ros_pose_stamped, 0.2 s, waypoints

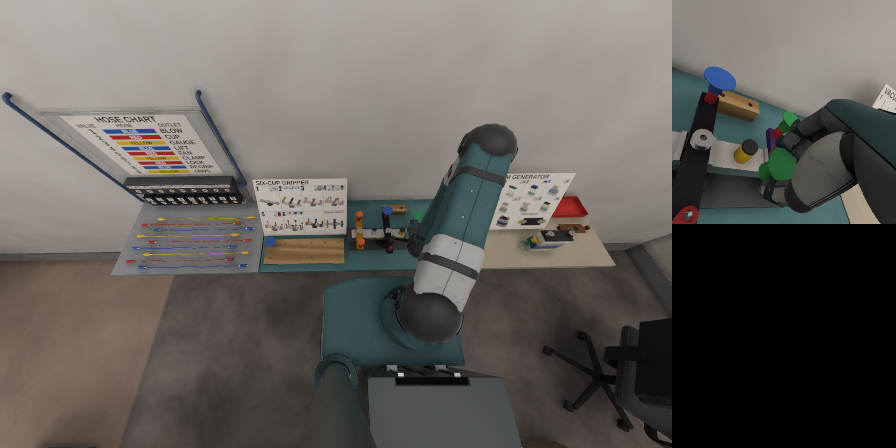R 408 -137 163, 11 2 -99, 87 -49 9, 20, tips 15 28 124, 24 64 126, 6 62 125. Head 0 62. Camera 4 173 1037, 47 0 -88, 0 -100 0
pose: {position: {x: 0.4080, y: -0.1373, z: 0.1630}, orientation: {x: 0.862, y: 0.504, z: 0.054, w: 0.018}}
gripper: {position: 0.0196}
thumb: {thumb_x: 0.0154, thumb_y: 0.0283, thumb_z: 0.1243}
index: {index_x: 0.0241, index_y: 0.0638, index_z: 0.1255}
middle: {middle_x: 0.0062, middle_y: 0.0619, middle_z: 0.1254}
head: {pan: 0.001, tilt: 1.083}

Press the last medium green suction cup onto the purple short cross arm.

pose: {position: {x: 0.4190, y: -0.1863, z: 0.1554}, orientation: {x: 0.885, y: 0.462, z: 0.052, w: 0.022}}
gripper: {position: 0.0170}
thumb: {thumb_x: 0.0157, thumb_y: 0.0301, thumb_z: 0.1236}
index: {index_x: 0.0239, index_y: 0.0623, index_z: 0.1252}
middle: {middle_x: 0.0062, middle_y: 0.0613, middle_z: 0.1252}
